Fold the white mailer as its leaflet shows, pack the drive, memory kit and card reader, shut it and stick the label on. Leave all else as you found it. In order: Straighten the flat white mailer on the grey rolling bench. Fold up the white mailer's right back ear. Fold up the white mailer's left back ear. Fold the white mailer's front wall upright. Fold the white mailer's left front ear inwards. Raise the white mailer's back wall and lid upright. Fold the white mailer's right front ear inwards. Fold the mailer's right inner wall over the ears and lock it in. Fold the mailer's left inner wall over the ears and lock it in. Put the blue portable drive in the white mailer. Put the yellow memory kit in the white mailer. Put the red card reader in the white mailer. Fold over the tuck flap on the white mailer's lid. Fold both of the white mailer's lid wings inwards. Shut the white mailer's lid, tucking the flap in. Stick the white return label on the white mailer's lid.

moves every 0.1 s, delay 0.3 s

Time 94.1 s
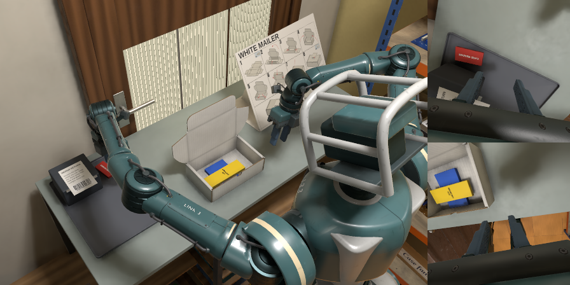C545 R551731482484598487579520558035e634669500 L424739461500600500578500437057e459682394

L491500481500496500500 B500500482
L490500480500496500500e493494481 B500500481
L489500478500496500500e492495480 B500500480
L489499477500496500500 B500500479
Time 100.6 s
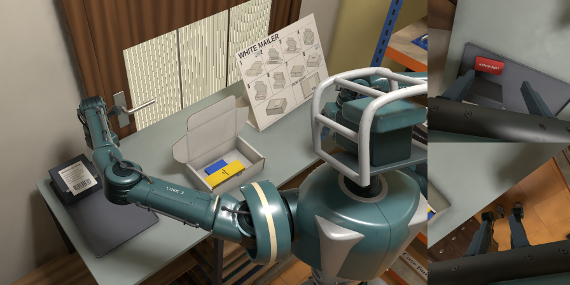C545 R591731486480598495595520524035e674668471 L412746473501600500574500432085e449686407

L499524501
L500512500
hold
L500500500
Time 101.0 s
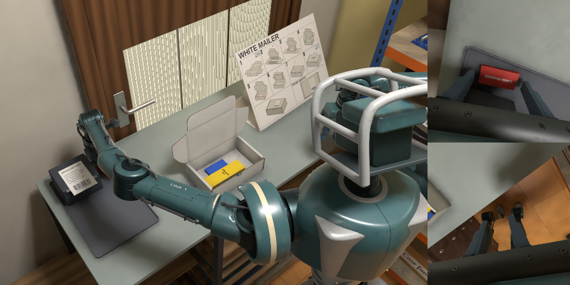C545 R591731486480598495595520524035e674668471 L411761474500600500573500432085e450693411

L500500500
L500500500500500500482
hold
hold
hold
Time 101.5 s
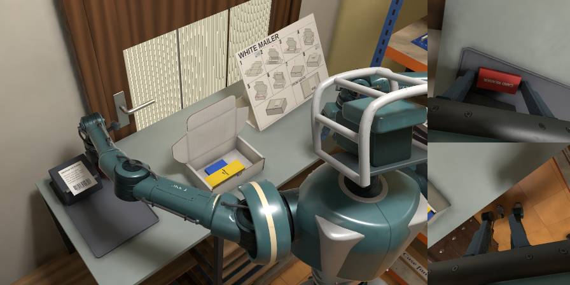C545 R591731486480598495595520524035e674668471 L411762474500600500573500432085e450693411

hold
hold
L500485500500500500497e500491499
L501469500e499483495
L503455498
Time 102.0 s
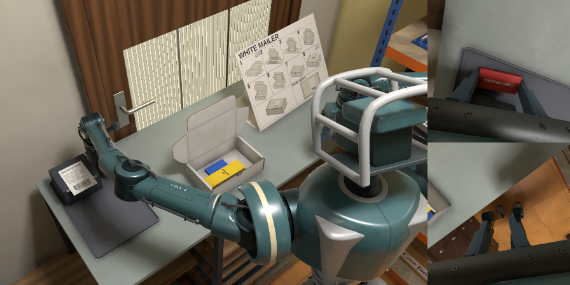C545 R591731486480598495595520524035e674668471 L411762474500600500573500432069e450693411

L507451494
L519463486500501500500
L532480477
L541491470499501500500
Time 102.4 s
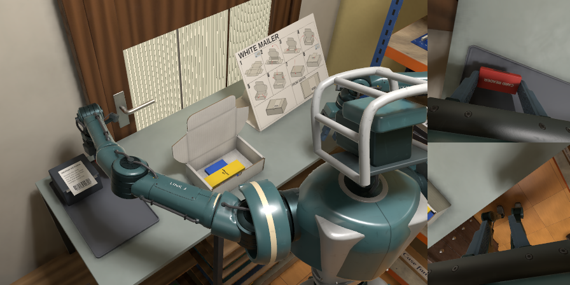C545 R591732486480598495595520524035e674668471 L411747473500600501573500432069e449685407

L546497467
L547500467500501500500
L548501466500502499500
L548501466
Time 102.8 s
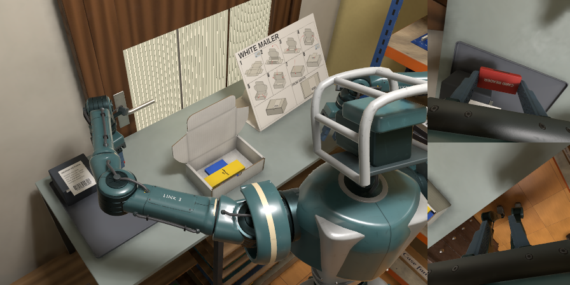C545 R591731486480598495595520524035e674668471 L426739463499600500572501431069e445685387

L548501466
L548501466499501499500
L549501467
L550501478500502499500
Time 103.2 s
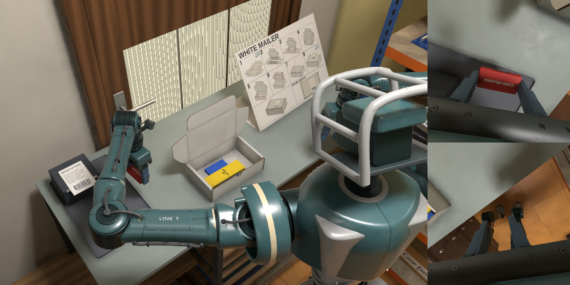C545 R591731486480598495595520524035e674668471 L447739448499600501571501430069e445690371

L553501493500503499500
Re500501500 L552501511499503499500e496484534
L550501526499503499500
L548500534499504499500
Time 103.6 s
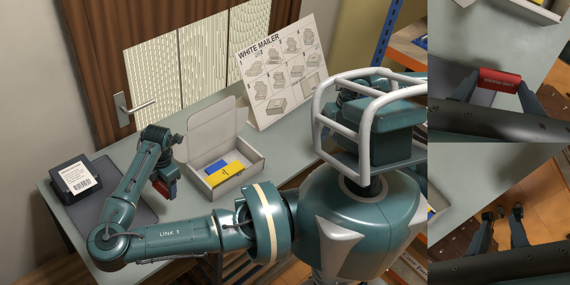C545 R591731486480598495595520524035e674668471 L469739437499600501569501428069e445691367

L548501535499504499500
L545500538500504499500
L542500541500504499500e519482560
L534511539500503499500e520491552
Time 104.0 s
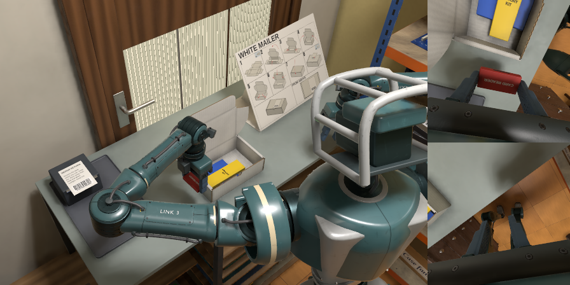C545 R591731486480598495595520524035e674669471 L490739449499600500566500424069e446681392

L524526536500502499500e519503544
L513535524e512509528
L505536510
L501528502
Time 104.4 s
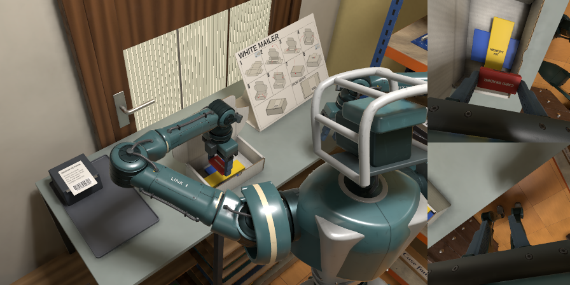C545 R591731486480598495595520524035e674669471 L506742465499600500562500421069e454677415

L500516500
L500508500
hold
hold
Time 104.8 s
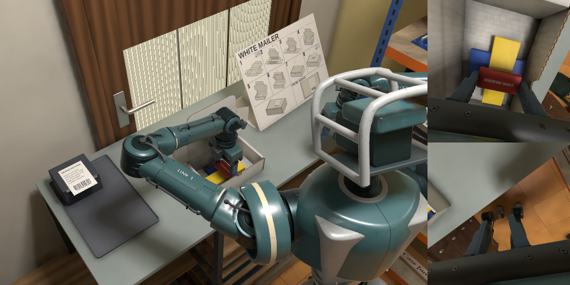C545 R591731486480598495595520524035e674669471 L508755469500600500561500421069e455681419

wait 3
L500501501
hold
hold
L500501500500500500509
hold
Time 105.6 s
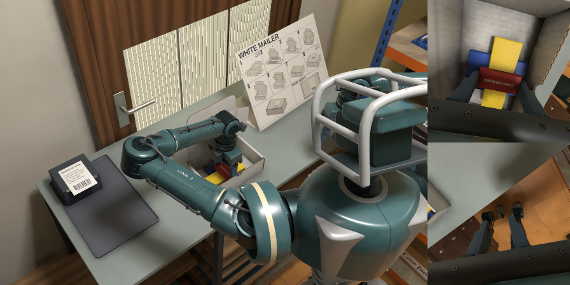C545 R591731486480598495595520524035e674669471 L508756470500600500561500421069e455682419

hold
hold
hold
hold
L500499500
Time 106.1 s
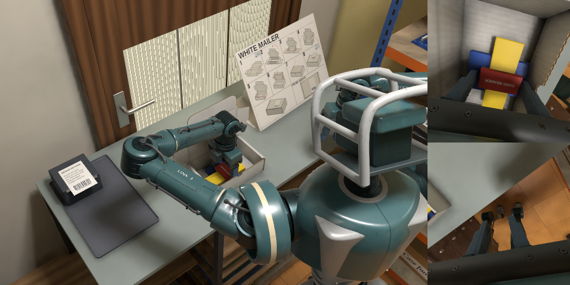C545 R591731486480598495595520524035e674669471 L508756470500600500561500421078e455682419

L500489500
L500476499
L496466491500493498500
L491461480499484495500
L488470474499479494500e485493463
L488485474499479494500
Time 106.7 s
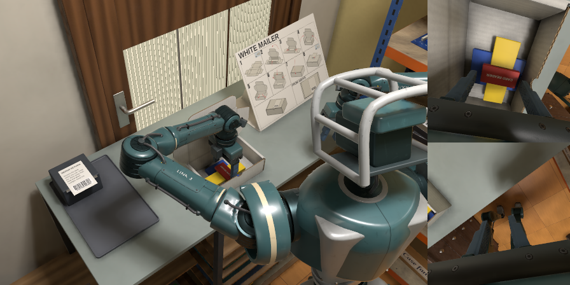C545 R591731486480598495595520524035e674669471 L507747468501600500565499424078e454679416

L492494482499485496500
L497499493499494498500
hold
hold
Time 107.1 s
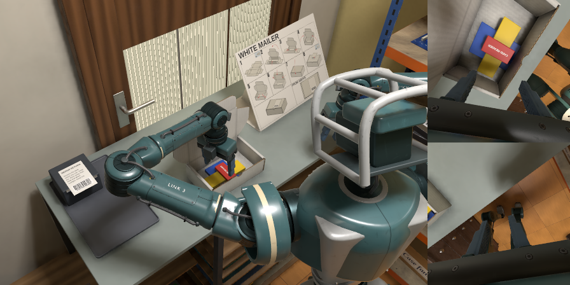C545 R591731486480598495595520524035e674669471 L503738458509600501583493445078e448678401

hold
L501500501
B500500502
L502500502 B500500505
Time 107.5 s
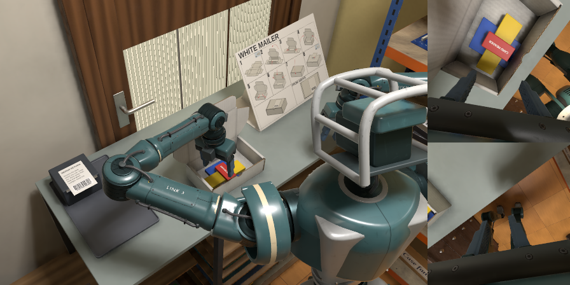C545 R591731486480598495595520524035e674669471 L503738458510600501584492446078e448678401

L503500503500501500500 B500500507
L505500505500502500500 B500500508
L506500505500503500500 B501500510
L506500506500503500500 B501500512
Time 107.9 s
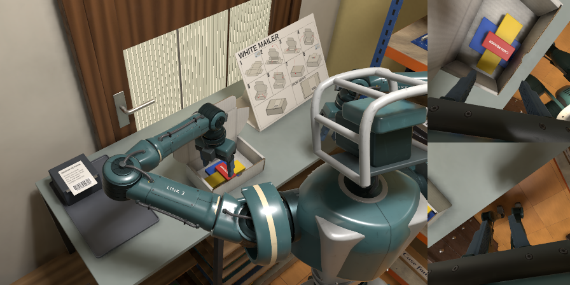C545 R590731486480598494595520525035e673669472 L503738458510600501584492446078e448678400

L507500507500503500500 B500499514
L508500507500503500500 B500499515
L509499508500503500500 B501500517
L509500509500503500500 B501500518
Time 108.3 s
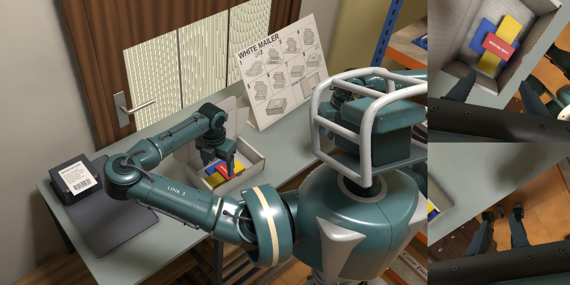C545 R586731487481598494594520529035e669669476 L503738458510600500584492446078e449677400

L509500510500504500500 B501500519
L511500510500504500500 B501500521
L512500510500504500500 B500500522
L512500510500505500500 B500499522
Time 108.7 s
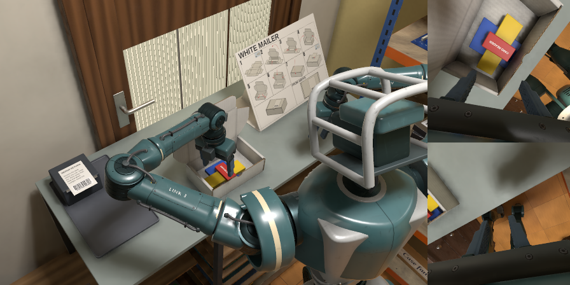C545 R580731487481598493592520534035e664669481 L503738458510600500584492446078e450676399

L512500511501505500500e507495515 B501499523
L513500512501504500500 B501500524
L512500512500504500500 B501500523
L511500511500505500500 B501500523
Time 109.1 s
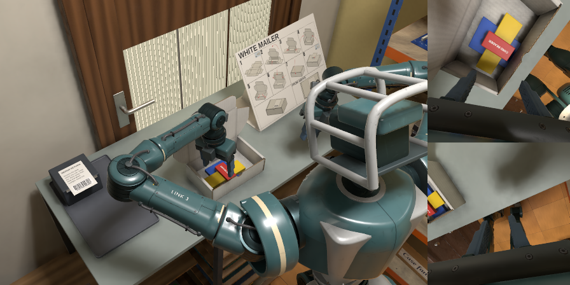C545 R573731487482598491589520540035e657669487 L503738458509600501584492446078e452675398

L512499511500505500500 B501499524
L512500511500504500500 B501499523
L512500511500504500500 B500500523
L512500511500505500500 B500500522
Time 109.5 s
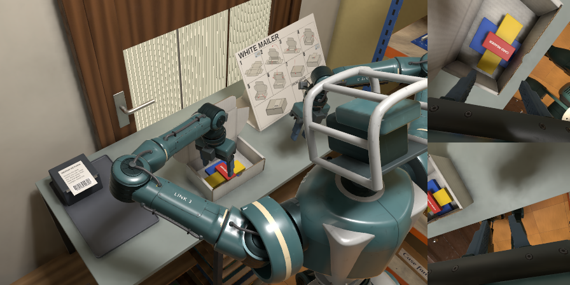C545 R566731487482598490586520546035e650669493 L502738458509600501584492446078e454674396

L511500509500505500500 B501500521
L511500510500504500500 B501499520
L510500510500503500500 B501499519
L509500509500503500500e506497511 B501500518
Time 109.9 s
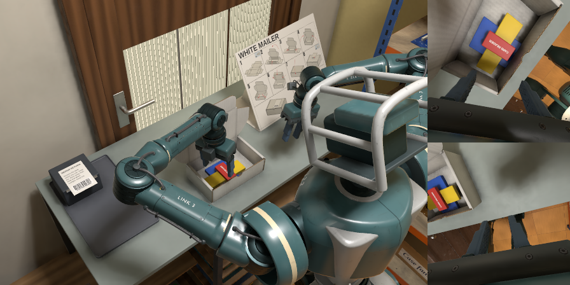C545 R559731486483598489583520552035e642669498 L503738458509600500584493446078e457674395

L508500507501503500500 B500500517
L507500507501503500500 B500500515
L507500507500503500500 B500500514
L507500506500503500500 B501500512
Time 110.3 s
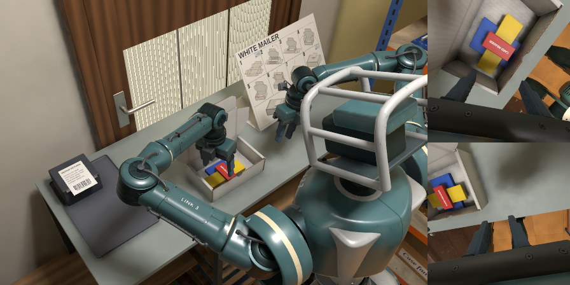C545 R553731485484598488580520557035e636668501 L502738458509600501584493447078e459674393

L505500504500502500500 B501500510
L504500504 B500500508
L503500503500501500500 B500500506
L502500501 B500500504
